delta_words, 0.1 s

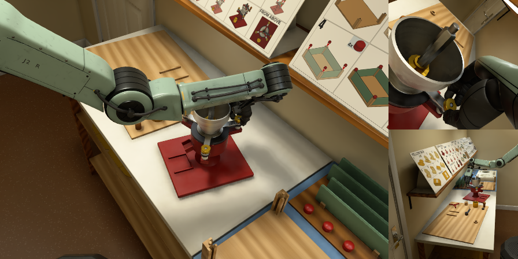R 162 715 761, 12 99 6, -44 0 90, 16, tips 18 38 148, 32 73 149, 8 73 149, -13 50 69. Base. Camera 885, 2 71 70, 100 -3 0

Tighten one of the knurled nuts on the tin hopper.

R away 1 cw 8 close 15t504531488i496484494m499487494r500500499 B500500500
